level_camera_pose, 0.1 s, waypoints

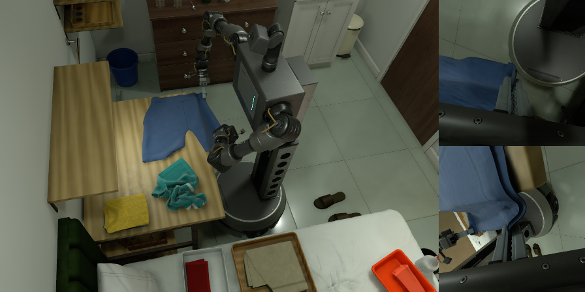R -15 1678 1537, 11 74 -66, -7 67 74, 3. L 146 1730 1189, 4 96 28, 32 25 -91, 5. Base. Camera 2429, 4 82 56, 100 -5 0
R496920634511574434493567574003 L537933547504596528532525409005 B500500500

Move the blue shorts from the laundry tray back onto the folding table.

R496920634511575434493566575001 L536933547504596528532525409007
